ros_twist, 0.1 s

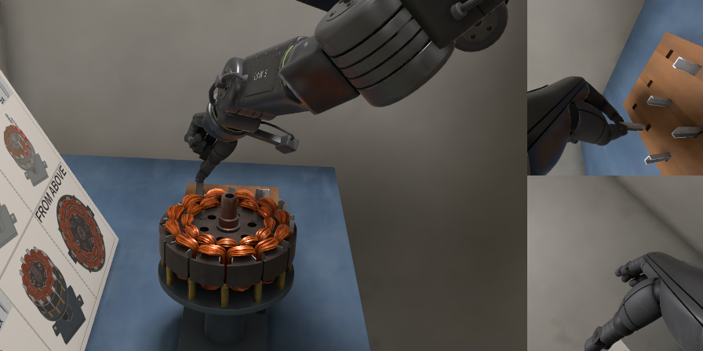R 587 -85 389, 58 81 12, 81 -58 5, 81, tips 13 -10 103, 18 89 104, 3 90 105, -11 90 102, -24 88 86. L 488 -54 72, 42 6 -91, -8 100 3, 0, tips 13 -35 104, 14 -46 105, 6 -37 59, -8 -34 53, -18 -33 48. Base. Camera 363 899 572, 3 -89 -46, -100 -7 6

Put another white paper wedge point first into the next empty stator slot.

right_twist: {linear: {x: 0.000, y: 0.000, z: 0.000}, angular: {x: 0.00, y: 0.00, z: 0.00}}
right_gripper: {position: 0.081}
right_thumb: {thumb_x: 0.000, thumb_y: 0.000, thumb_z: 0.000}
right_index: {index_x: 0.000, index_y: 0.000, index_z: 0.000}
right_middle: {middle_x: 0.000, middle_y: 0.000, middle_z: 0.000}
right_ring: {ring_x: 0.000, ring_y: 0.000, ring_z: 0.000}
right_little: {little_x: 0.000, little_y: 0.000, little_z: 0.000}
left_twist: {linear: {x: -0.031, y: 0.106, z: 0.182}, angular: {x: -0.15, y: 0.02, z: 0.04}}
left_gripper: {position: 0.000}
left_thumb: {thumb_x: 0.000, thumb_y: 0.000, thumb_z: 0.000}
left_index: {index_x: 0.000, index_y: 0.000, index_z: 0.000}
left_middle: {middle_x: 0.000, middle_y: 0.000, middle_z: 0.000}
left_ring: {ring_x: 0.000, ring_y: 0.000, ring_z: -0.015}
left_little: {little_x: 0.000, little_y: -0.010, little_z: -0.012}
cmd_vel: {linear: {x: 0.000, y: 0.000}, angular: {z: 0.00}}
